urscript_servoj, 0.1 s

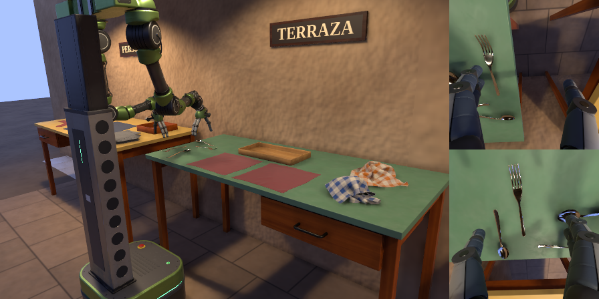R joints -28 22 74 -20 -61 -148, 614 20 916, 1 0 -100, -100 0 -1, 126, tips 0 -75 146, 12 74 147, -12 74 147. L joints -6 -6 107 -41 -92 -97, 454 255 903, 9 0 -100, 17 99 2, 126, tips 0 75 145, 12 -74 147, -12 -74 147. Torso joints 728. Base. Camera -794 -1520 1355, 70 67 -26, 68 -73 -4
servoj([-0.4833, 0.3899, 1.2940, -0.3513, -1.0653, -2.5864]) # right
rq_move(0) # right
set_thumb([0.000, -0.075, 0.146]) # right
set_index([0.012, 0.074, 0.147]) # right
set_middle([-0.012, 0.074, 0.147]) # right
servoj([-0.1015, -0.1010, 1.8714, -0.7071, -1.6076, -1.6954]) # left
rq_move(0) # left
set_thumb([0.000, 0.075, 0.145]) # left
set_index([0.012, -0.074, 0.147]) # left
set_middle([-0.012, -0.074, 0.147]) # left
set_torso([0.728])
set_base([0.000, 0.000, 0.0000])

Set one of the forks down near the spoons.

servoj([-0.4848, 0.4021, 1.2722, -0.3535, -1.0584, -2.5825]) # right
servoj([-0.0935, -0.0930, 1.8587, -0.7039, -1.6013, -1.6988]) # left
set_base([0.000, 0.000, -0.0001])
